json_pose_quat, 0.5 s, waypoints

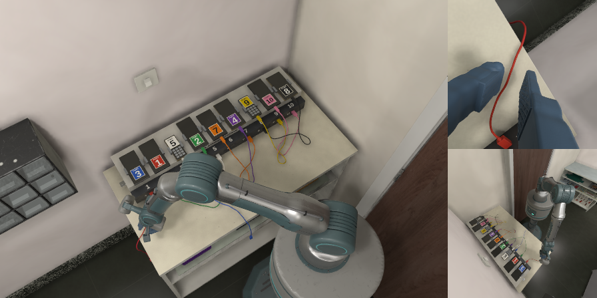R 495 450 876, 26 25 -93, 72 60 36, 22. Base. Camera -120 429 2403, 42 -24 -88, -55 -84 -3
{"arm": {"position": [0.495, 0.450, 0.876], "rotation": [0.064, 0.416, 0.891, 0.170], "gripper": 0.022}, "base": [0.000, 0.000, 0.000]}

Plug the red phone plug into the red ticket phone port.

{"arm": {"position": [0.490, 0.518, 0.847], "rotation": [0.050, 0.539, 0.837, 0.077]}}
